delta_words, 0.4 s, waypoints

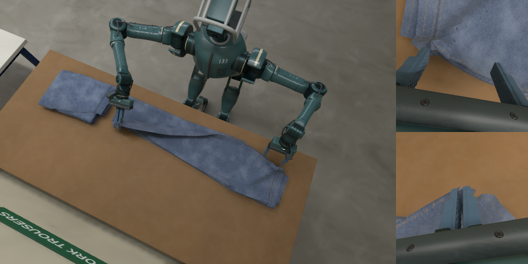R -402 1029 407, -23 57 -79, -96 -1 27, 5. L 383 1061 220, -16 92 -37, -91 0 41, 88. Base. Camera 1181, 0 95 32, 100 0 0

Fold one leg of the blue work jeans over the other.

R left 6 down 40 away 20 tipaway 0 open 2 L right 15 down 6 near 17 tipaway 2 tipright 1 B500500500
